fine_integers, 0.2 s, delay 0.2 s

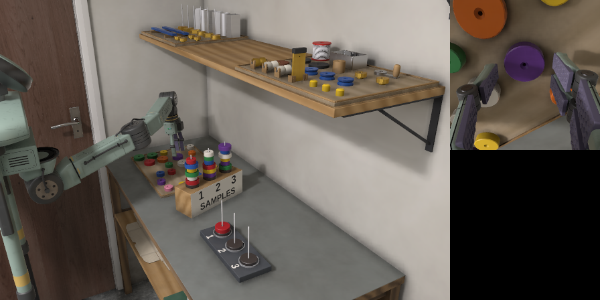R 821 322 51, 8 -8 -99, 67 74 -1, 61. Base. Camera 206 -1404 822, 41 82 -39, 89 -45 -2
82061,32244,5055,10987,28353,-685,6112,0,0,0

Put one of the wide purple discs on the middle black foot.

82012,32281,3438,11098,28320,-520,2113,0,-1,0
